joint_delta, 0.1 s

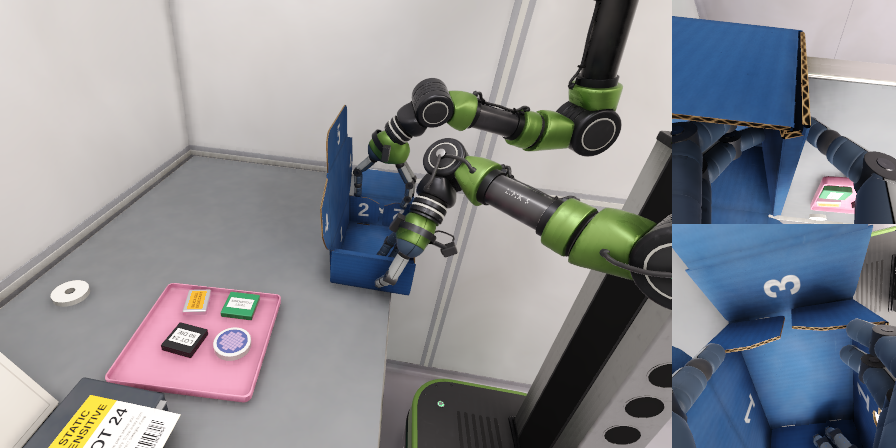R joints -15 -16 119 -16 -65 -156, 419 -158 88, 1 0 -100, -99 13 -1, 94, tips 0 -57 145, 12 56 145, -12 53 147. L joints -43 -10 103 -42 -103 -46, 397 68 38, 38 -5 -92, 3 100 -5, 26, tips 0 20 144, 12 -25 146, -12 -22 146. Torso joints 752. Base. Camera 412 665 512, 11 -84 -53, -98 -17 6

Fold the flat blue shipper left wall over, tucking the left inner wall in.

R503498485503511500496t500503500i500498501m500500500 L537472537547561473488t500494499i500506499m500506499 T499 B500500500
